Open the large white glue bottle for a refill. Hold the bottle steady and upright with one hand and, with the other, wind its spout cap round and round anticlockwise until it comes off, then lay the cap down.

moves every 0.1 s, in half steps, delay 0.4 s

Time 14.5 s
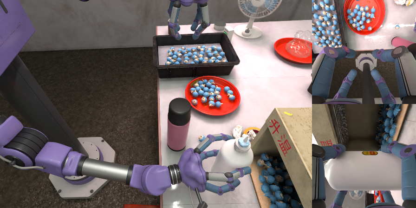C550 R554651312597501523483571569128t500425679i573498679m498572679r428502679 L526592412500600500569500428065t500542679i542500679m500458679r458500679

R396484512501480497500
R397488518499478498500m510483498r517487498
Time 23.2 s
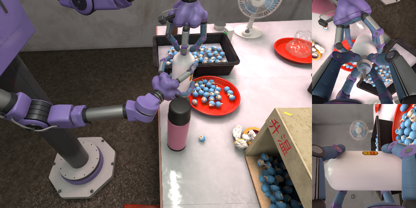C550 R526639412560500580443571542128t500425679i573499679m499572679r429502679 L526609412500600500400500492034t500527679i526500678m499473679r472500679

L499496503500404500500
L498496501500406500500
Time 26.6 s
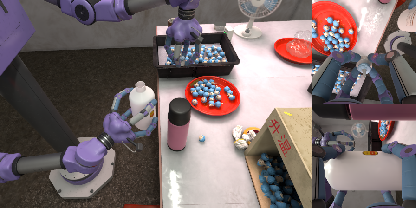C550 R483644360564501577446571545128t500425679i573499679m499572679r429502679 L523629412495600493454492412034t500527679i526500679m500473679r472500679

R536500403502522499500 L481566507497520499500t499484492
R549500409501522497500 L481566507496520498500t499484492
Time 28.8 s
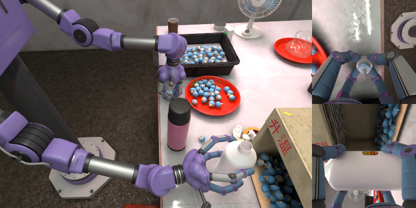C550 R563658313598500520486571570128t500425679i573499679m499572679r429502679 L512680414493599488424487436034t500527679i526500679m499473679r472500679

Lt498484492
Lt498484492
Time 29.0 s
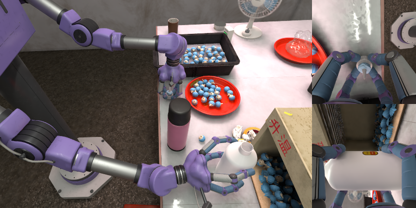C550 R563659313598499519487571570128t500425679i573499679m499572679r429502679 L512680414493599487424487436034t500527679i526500679m499473679r472500679

L500502500t498484492
L500504500t498484492
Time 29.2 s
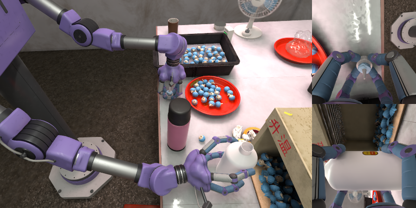C550 R564659313598500519487571570128t500425679i573499679m499572679r429502679 L512680414493599487424487436034t500527679i526500679m499473679r472500679

L500506500t498484492
R500500500t500510499i485504499m504487499r512495499 L500500500t499488494i484498492m502517491r520503489
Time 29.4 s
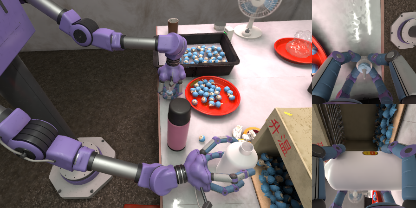C550 R564659313598500519487571570128t500425679i573499679m499572679r429502679 L512680414493599487424487436034t500527679i526500679m499473679r472500679

Rt500503500i495504500m503496500r504496500 Lt500496498i495499498m501506498r507501497
Rt500499500i501500500m500501500r499500500 Lt500501500i501500500m500499500r499500500
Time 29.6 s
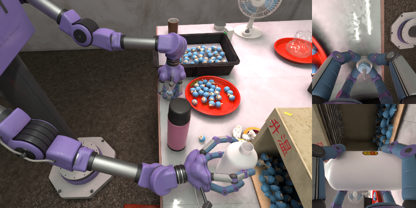C550 R563659313598500519487571570128t500425679i573499679m499572679r429502679 L512680414493599488424487436034t500527679i526500679m499473678r472500679

Rt500497500i503501500m501503500r497499500 Lt500503500i503500500m500497500r497500500
Rt500495500i505501500m502504500r496498500 Lt500504500i505499500m500495500r496500500
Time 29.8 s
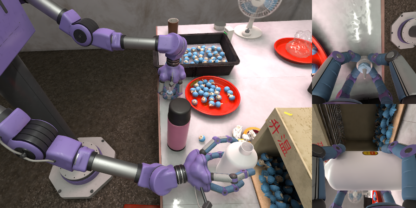C550 R563659313598500519487571570128t500425679i573498679m498572679r429502679 L512680414493599488424487436035t500527679i526500679m499473678r472500679

Rt500487500i514503500m503514500r485496500 Lt500511499i513499499m501487500r489500499
Rt500490500i507503500m503507500r492496500 Lt500507500i507499500m501489501r494500500
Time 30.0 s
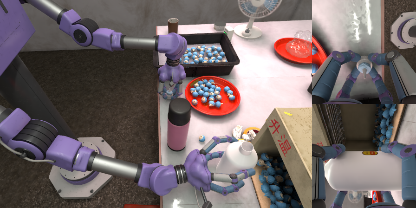C550 R563659313598500519487571570131t500423679i574497679m497574679r427504679 L512680414493599488424487436037t500529679i527501679m499472679r470500679

R493500500t500489499i513502499m502514499r486498499 L501492502t500510500i511500500m501483501r490500500
R482498497t500485500i517501500m501517500r482500500 L501480502t500509500i511500501m500480501r490500500
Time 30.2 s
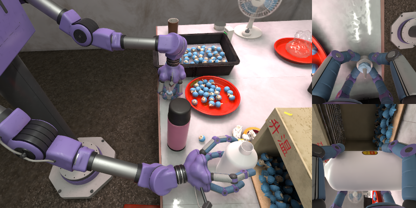C550 R563659313598500519487571570135t500421679i576497679m497576679r425503679 L512680414493599487424487436040t500531679i529501679m499471678r469500679

R464494493t500488500i515500500m500515500r485500500 L501458502t500508500m500487500
R446492490 L501438502m500498500
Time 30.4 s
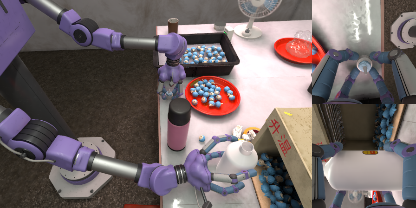C550 R563659313598500519487571570153t500411679i584500679m500584679r416500679 L512679414493599487424487436056t500538679i537500678m500463678r462500679

R433490488 L502426503i502500500m500504500
R428488488t500501500 L503424505
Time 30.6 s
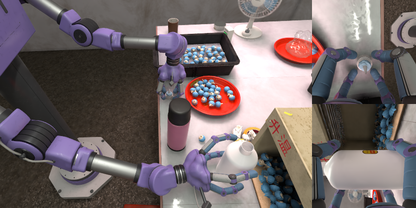C550 R562659313598500519487571570167t500405679i592500679m500592679r408500679 L512678415493599488424487436070t500543679i542500679m500454679r458500679

R430486487 L505434504
R432488491 L504454502
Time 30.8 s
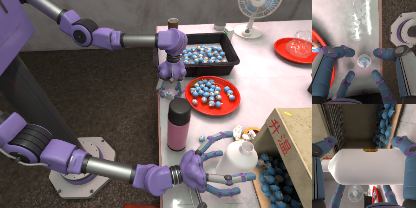C550 R556658312598500519487571570181t500399679i600500679m500600679r400500679 L512671415493599487424487436079t500547679i547500679m500448679r453500679

R444490491 L501476502
R461494493
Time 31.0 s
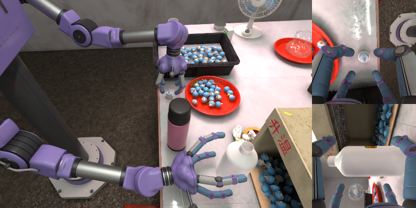C550 R549657310598500518487571570182t500399679i600500679m500600679r400500679 L513663415494599487424487436076t500547679i547500679m500452679r453500679

R479496496 L500498500
hold
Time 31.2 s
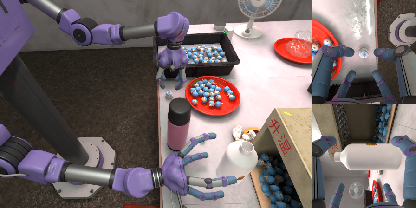C550 R541656309598500518487571570181t500399679i600500679m500600679r400500679 L513657416494599487424487436075t500547679i547500679m500453679r453500679

hold
R500498500
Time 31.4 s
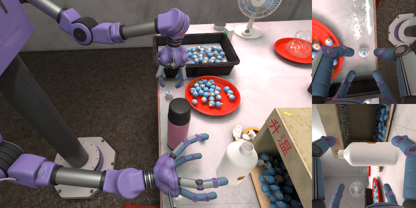C550 R536655308598500519487570570181t500400679i600500679m500600679r400500679 L513656416493599487424487436075t500547679i547500679m500453679r453500679

hold
hold
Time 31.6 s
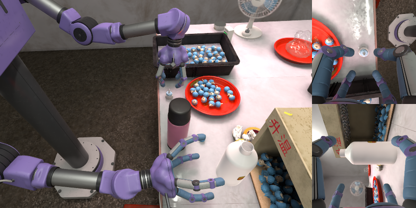C550 R535655308598500519487571570181t500400679i600500679m500600679r400500679 L513656416493599487424487436075t500547679i547500679m500453679r453500679

hold
hold
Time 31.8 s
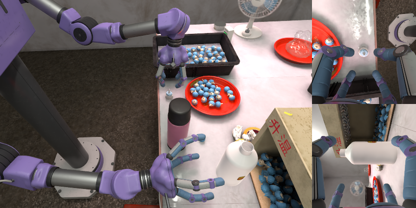C550 R535655308598500519487571570181t500400679i600500679m500600679r400500679 L513656416493599487424487436075t500547679i547500679m500453679r453500679

hold
hold
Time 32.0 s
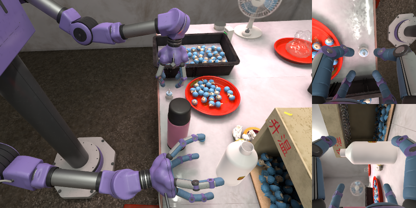C550 R535655308598500519487571570181t500400679i600500679m500600679r400500679 L513656416493599487424487436075t500547679i547500679m500453679r453500679

hold
hold
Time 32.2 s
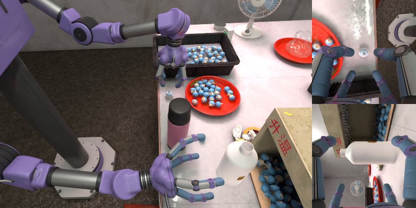C550 R535655308598500519487571570181t500400679i600500679m500600679r400500679 L513656416493599487424487436075t500547679i547500679m500453679r453500679

hold
hold
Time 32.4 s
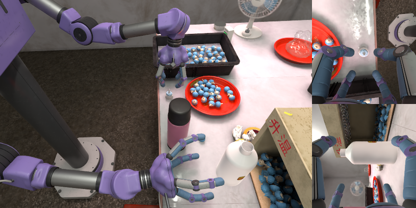C550 R535655308598500519487571570181t500400679i600500679m500600679r400500679 L513656416493599487424487436075t500547679i547500679m500453679r453500679

hold
hold
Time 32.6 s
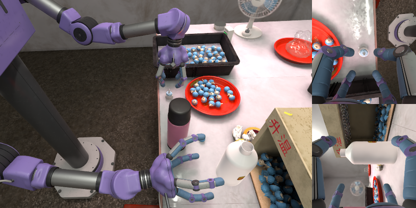C550 R535655308598500519487571570181t500400679i600500679m500600679r400500679 L513656416493599487424487436075t500547679i547500679m500453679r453500679

hold
hold
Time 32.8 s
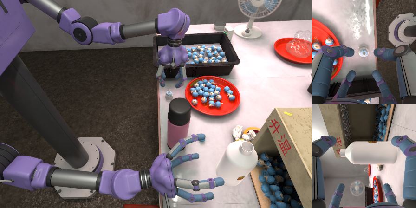C550 R535655308598500519487571570181t500400679i600500679m500600679r400500679 L513656416493599487424487436075t500547679i547500679m500453679r453500679

hold
hold
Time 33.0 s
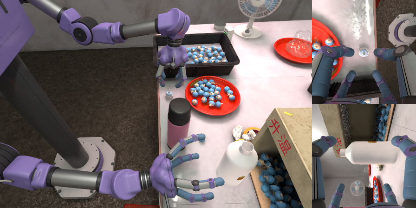C550 R535655308598500519487571570181t500400679i600500679m500600679r400500679 L513656416493599487424487436075t500547679i547500679m500453679r453500679

hold
hold
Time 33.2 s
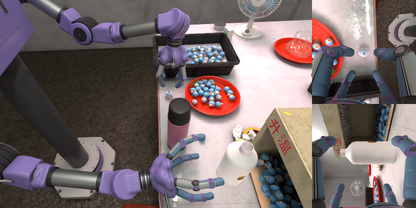C550 R535655308598500519487571570181t500400679i600500679m500600679r400500679 L513656416493599487424487436075t500547679i547500679m500453679r453500679

done
